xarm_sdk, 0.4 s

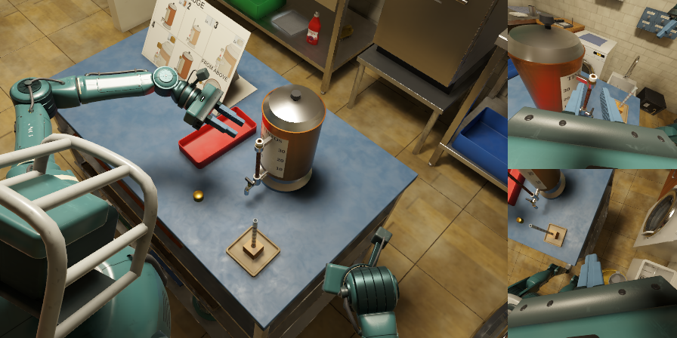R 431 -222 321, 34 27 -90, 62 -78 0, 0. L 527 243 265, 40 -85 -34, -90 -43 -1, 31. Base. Camera 75 -329 1120, 39 43 -82, 77 -64 3
right.set_servo_cartesian([431.5, -221.9, 321.2, 179.9, -25.3, 38.4])
right.set_gripper_position(0)
left.set_servo_cartesian([526.8, 243.4, 265.1, -179.1, -70.0, -65.5])
left.set_gripper_position(239)
base.move(0.0, 0.0, 0.0)

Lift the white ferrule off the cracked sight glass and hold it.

right.set_servo_cartesian([436.9, -206.0, 320.0, 179.9, -25.2, 38.4])
right.set_gripper_position(7)
left.set_servo_cartesian([526.9, 242.9, 264.7, -178.9, -70.0, -65.7])
